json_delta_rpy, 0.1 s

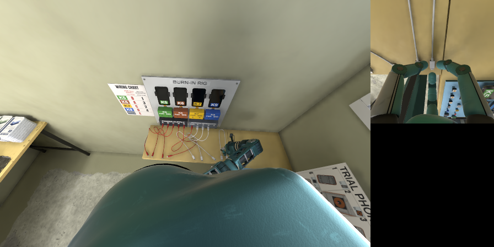R 179 -417 34, -4 3 -100, -89 -45 3, 22, tips 0 -19 152, 17 10 153, -16 9 152. Base. Head -30 57. Camera 91 -34 855, 47 -27 -84, -49 -87 0

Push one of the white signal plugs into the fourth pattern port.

{"arm": {"position": {"x": 0.2, "y": -0.1, "z": -3.8}}}
